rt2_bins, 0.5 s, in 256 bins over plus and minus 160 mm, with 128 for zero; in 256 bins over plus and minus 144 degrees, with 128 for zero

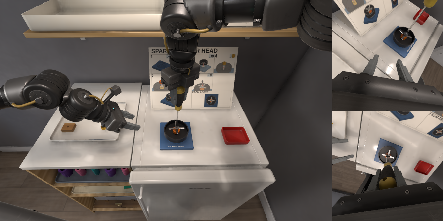R 522 56 232, 0 0 -100, 72 -70 0, 33. L 473 216 125, 43 -51 -74, -76 -65 0, 50. Base. Head 12 46. Camera 129 17 587, 67 14 -73, 21 -98 0

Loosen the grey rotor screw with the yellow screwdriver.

0 129 127 128 128 128 72 255 128 128 128 128 128 128 138 128 128 128 128 128
